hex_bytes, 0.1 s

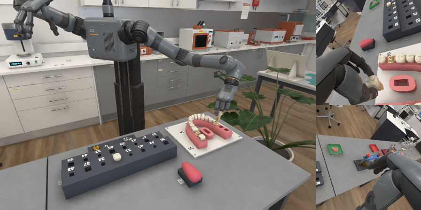R -437 59 728, 0 100 0, -42 0 -91, 96, tips 17 -13 122, 29 106 123, 6 107 125, -18 107 121. L 307 416 774, 0 100 -1, 53 0 85, 12, tips 17 -27 124, 25 -66 125, 6 -45 63, -14 -42 56. Base. Camera 571, 0 44 90, 100 -1 0

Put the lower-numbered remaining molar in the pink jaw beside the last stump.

8008008008008008000008008008008008008008008008008008008007E08848777EF80D853FFF800800800800800800800800800800800800800800800
